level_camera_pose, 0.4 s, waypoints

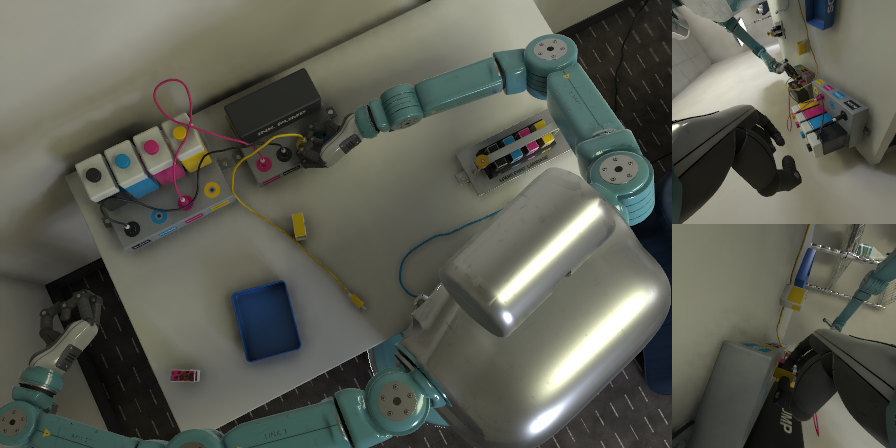R -77 1350 422, -83 46 32, -39 -6 -92, 0, tips 14 36 105, 18 58 108, 6 45 63. L -459 1183 99, -39 40 83, -89 9 -46, 11, tips 18 -29 106, 17 -65 108, 7 -44 74. Base. Camera 1407, 0 98 18, 100 0 0
R481838356417546532461494408000t500500500i500500500m500500500 L385796275461540583411509454011t500500500i500500500m500500500 B500500500

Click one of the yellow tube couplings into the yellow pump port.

R481837356418547533460495408000t507524483i506474481 L385796275462540583411509455011t498501500
